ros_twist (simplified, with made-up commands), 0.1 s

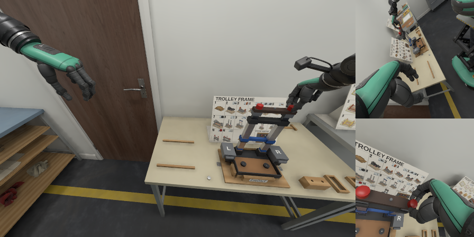R 547 -406 1120, 1 2 -100, 95 -33 0, 16, tips 14 31 123, 23 63 125, 6 62 124, -10 40 63, -21 40 57. L 408 335 1211, 0 0 -100, -17 99 0, 38, tips 15 -20 125, 24 -73 125, 7 -74 126, -10 -40 66, -21 -39 60. Base. Head 5 35. Camera 117 8 1375, 78 7 -62, 9 -100 -1

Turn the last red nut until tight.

right_twist: {linear: {x: 0.004, y: -0.003, z: 0.003}, angular: {x: -0.01, y: 0.01, z: -2.04}}
right_gripper: {position: 0.001}
right_thumb: {thumb_x: -0.006, thumb_y: -0.037, thumb_z: 0.014}
right_index: {index_x: 0.006, index_y: 0.020, index_z: 0.009}
right_middle: {middle_x: 0.003, middle_y: 0.017, middle_z: 0.014}
right_ring: {ring_x: 0.000, ring_y: 0.000, ring_z: 0.000}
right_little: {little_x: 0.000, little_y: 0.000, little_z: 0.000}
left_twist: {linear: {x: 0.000, y: 0.000, z: 0.000}, angular: {x: 0.00, y: 0.00, z: 0.00}}
left_gripper: {position: 0.038}
left_thumb: {thumb_x: 0.000, thumb_y: 0.000, thumb_z: 0.000}
left_index: {index_x: 0.000, index_y: 0.000, index_z: 0.000}
left_middle: {middle_x: 0.000, middle_y: 0.000, middle_z: 0.000}
left_ring: {ring_x: 0.000, ring_y: 0.000, ring_z: 0.000}
left_little: {little_x: 0.000, little_y: 0.000, little_z: 0.000}
cmd_vel: {linear: {x: 0.000, y: 0.000}, angular: {z: 0.00}}
head: {pan: 0.00, tilt: 0.00}
